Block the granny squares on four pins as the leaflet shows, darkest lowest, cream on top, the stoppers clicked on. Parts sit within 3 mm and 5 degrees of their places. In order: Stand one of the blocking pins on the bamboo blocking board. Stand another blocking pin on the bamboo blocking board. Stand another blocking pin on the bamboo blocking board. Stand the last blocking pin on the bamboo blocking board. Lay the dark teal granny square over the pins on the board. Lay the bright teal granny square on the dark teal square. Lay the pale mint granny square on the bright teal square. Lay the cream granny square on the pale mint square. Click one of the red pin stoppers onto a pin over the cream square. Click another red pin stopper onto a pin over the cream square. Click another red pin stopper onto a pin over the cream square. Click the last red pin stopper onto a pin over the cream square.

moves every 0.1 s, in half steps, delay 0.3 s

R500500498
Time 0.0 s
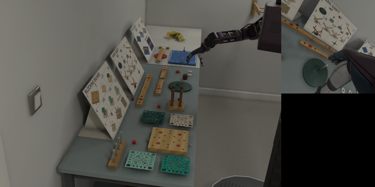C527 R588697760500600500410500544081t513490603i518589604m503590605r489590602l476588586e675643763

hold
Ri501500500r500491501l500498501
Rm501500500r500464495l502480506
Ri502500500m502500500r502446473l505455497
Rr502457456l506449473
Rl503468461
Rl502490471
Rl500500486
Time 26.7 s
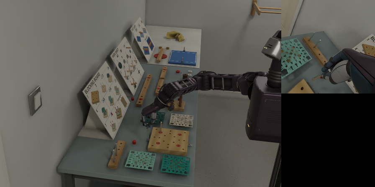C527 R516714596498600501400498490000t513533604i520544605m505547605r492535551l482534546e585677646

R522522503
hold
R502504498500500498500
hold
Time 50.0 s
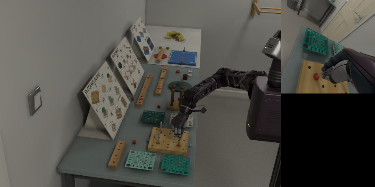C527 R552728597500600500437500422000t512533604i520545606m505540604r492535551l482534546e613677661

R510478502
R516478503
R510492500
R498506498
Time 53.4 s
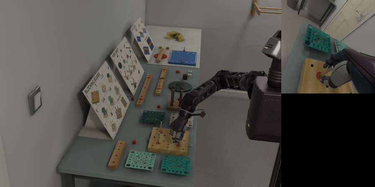C527 R552734597500600500437500422020t513523604i520556605m505556605r492534555l481534548e613680660

hold
hold
R498498498
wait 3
R500494498t500505500i500494500m500495500
R500488498
R500482498t500505500m500495500
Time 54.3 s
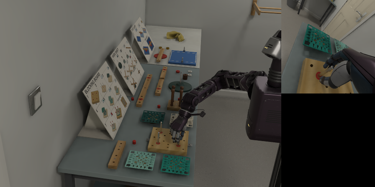C527 R551734597500600500437500423020t513523605i520555606m505556605r492534556l482533550e613680660

R500482498t500503499i500497499m500498499r500500499
R500484498t500504499i500497499m500498499r500500498l500500498
R500486498t500501500i500501500m500499500r500500499l500500501
R498490498i500501500r500500501l500500501
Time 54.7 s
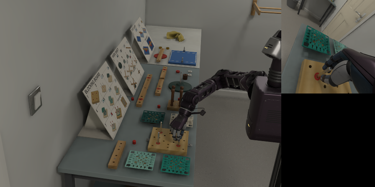C527 R551731597500600500437500422010t513528605i520550606m505551605r492534556l482533550e613679660

Rr500500501
R500498498
hold
hold
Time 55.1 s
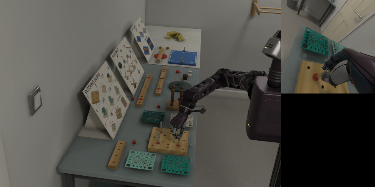C527 R551729597500600500437500422008t513529604i520549605m505550605r492534555l482533550e613678660

hold
Rt500494500i500506500m500506500
hold
hold
hold
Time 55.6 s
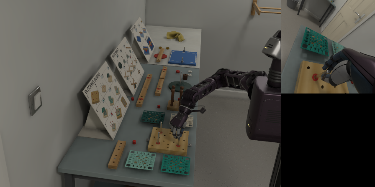C527 R551729597500600500437500422008t513529604i520549605m505549605r492534556l482533550e613678660

hold
hold
hold
R500482498e498486504
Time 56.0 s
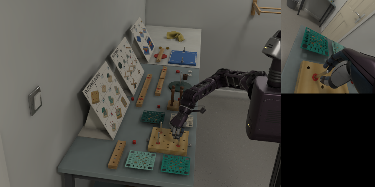C527 R551729597500600500437500422019t513524604i520555605m505555605r492534556l482533550e613678660

R500464498500502500500
R498450496500512500500
R496446492500524500500
R493440484500534500500
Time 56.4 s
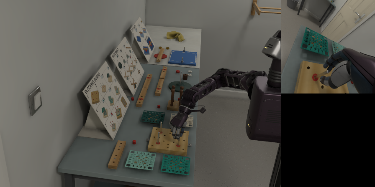C527 R551728597500600500437500422019t513523604i520555605m505555605r492534556l482533550e612677661

R487436473500538500500
R482438463500536500500
R480442459500532500500
R484456465500526500500e449494480
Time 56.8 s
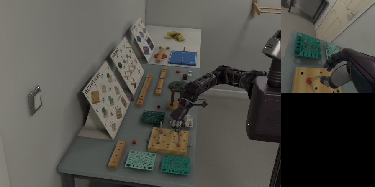C527 R550717596500600500426500433019t513523604i520555605m505555605r492534556l482533550e611674661

R489472475502518502500e463492484
R495488488e480492491
R498494494500504500500
hold
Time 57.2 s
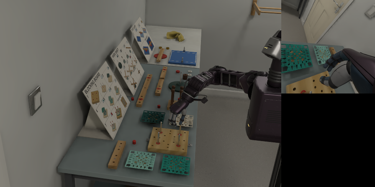C527 R547705588500600500413500451019t513523604i520555605m505555605r492534556l482533550e601673657

hold
hold
hold
hold
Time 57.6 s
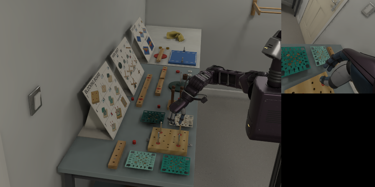C527 R546704587500600500410500455019t513523604i520555605m505555605r492534556l482533550e598673656

R502502496
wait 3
B497497496
B489488482
B478477465
B469469452
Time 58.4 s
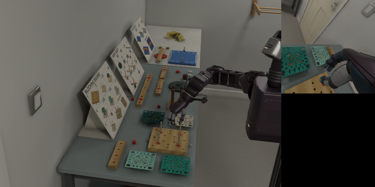C527 R546704587500600500411500455019t513523604i520555605m505555605r492534556l482533550e598673656

B466466448
B471470454
B481480469
hold
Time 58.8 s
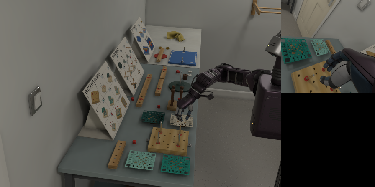C527 R555704598500600501408501461019t513523604i520555605m505555605r492534556l482533550e617673667

hold
hold
hold
hold
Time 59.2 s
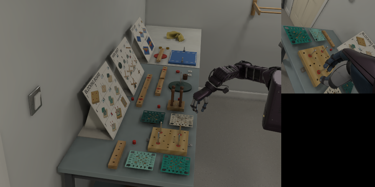C527 R576703618499600500404499472019t513523604i520555605m505555605r492534556l482533550e638673676

hold
hold
hold
hold
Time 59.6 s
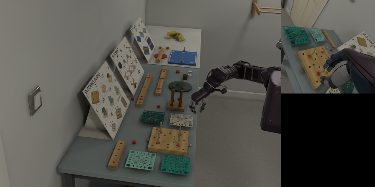C527 R574704617500600500404500472019t513523604i520555605m505555605r492534556l482533550e638673676

hold
R500502498
R500510498e502510500
R500524498e502526500
R500540498e502538500
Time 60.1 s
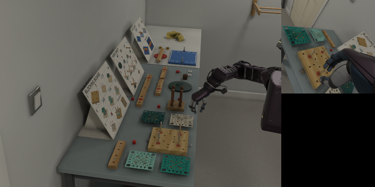C527 R574704617500600500404500472019t513523604i520555605m505555605r492534556l482533550e638673676

R500552498e504546500
R500550498e504544500
R500542498e502542500
R500538498e502540500
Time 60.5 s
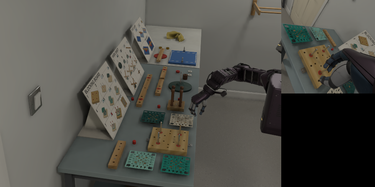C527 R574709617500600500404500472019t513523604i520555605m505555605r492534556l482533550e638677676

R500536498e500538500
R500538498e500538502
R502542498e500544502
R500544498e502546500
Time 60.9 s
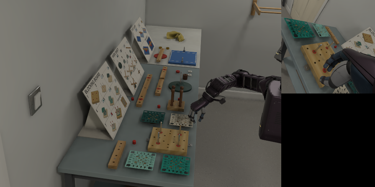C527 R574718617500600500404500472019t513523604i520555605m505555605r492534556l482533550e638686676

R500538498e500540500
R500526498e498532502
hold
hold
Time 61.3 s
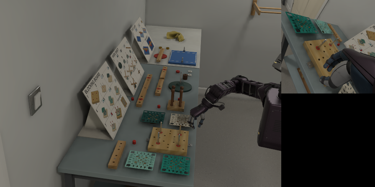C527 R574727617500600500404500472019t513523604i520555605m505555605r492534556l482533550e638695676

hold
hold
hold
R500490498
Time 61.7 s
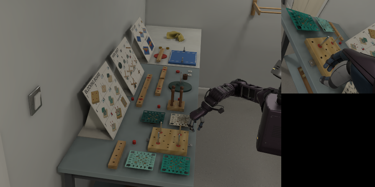C527 R574730617500600500404500472019t513523604i520555605m505555605r492534556l482533550e638699676

R500478496e496476504
R500464496e494464506
R500458498e494456506
R500462498e498466506
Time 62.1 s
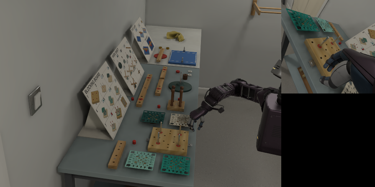C527 R574729617500600500404500472019t513523604i520555605m505555605r492534556l482533550e638699676

R500472498e498470504
R500486498e500484502
hold
hold
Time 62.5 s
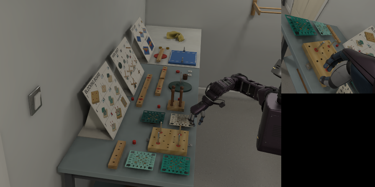C527 R574721617500600500404500472019t513523604i520555605m505555605r492534556l482533550e636691677

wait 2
R500500498502498500500
R502500502504494500500
R502504504510488498500
R502506508516482497500
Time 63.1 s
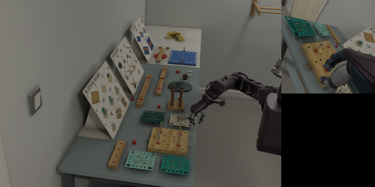C527 R574720617500600500404500472019t513523604i520555605m505555605r492534556l482533550e636689677

R502508510520474497500
R501508516524468497500e498482500
R501510520528462495500e496476500
R501508522532456494500e494478500
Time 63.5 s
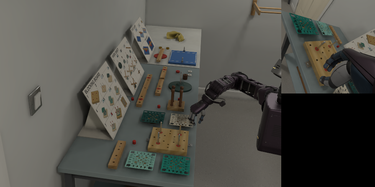C527 R574721618501600507406503465019t513523604i520555605m505555605r492534556l482533550e636689677

R501508526534450494500e496480500
R499508530534446494500e500474502
R498508534536440492500e496470500
R498504536537434490500
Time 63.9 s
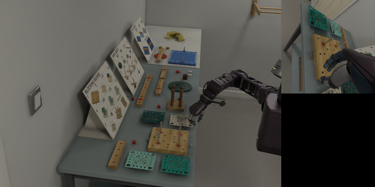C527 R575723623499597526419515443019t513523604i520555605m505555605r492534556l482533550e635685677

R496502538537432490500
R494500540535430490500
R494498540533430488500
R494496540531428487500
